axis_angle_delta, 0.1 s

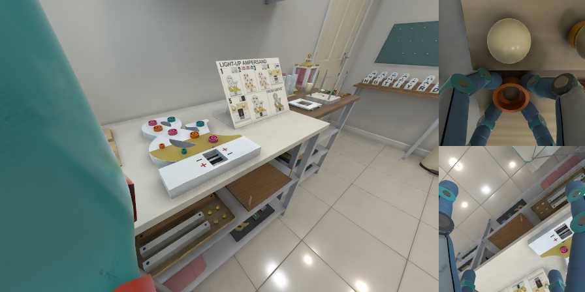R 350 48 383, 0 0 -100, 0 100 0, 126, tips 0 -73 123, 72 0 123, 0 72 123, -72 0 123. L -152 696 19, 0 0 -100, 73 68 0, 31, tips 0 21 123, 23 0 122, 0 -23 123, -22 0 122. Base. Head 52 34. Camera 130 70 319, 51 65 -57, 78 -62 0

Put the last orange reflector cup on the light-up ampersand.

right position: 0.0 0.0 0.0
left position: 0.1 -0.1 1.8; rotation: 0.88 0.47 0.00 0.1; gripper: 1.6; thumb: 0.0 -0.9 -0.3; index: -1.2 0.0 -0.4; middle: 0.0 1.3 -0.5; ring: 1.1 0.0 -0.4
head: -0.1 -0.2
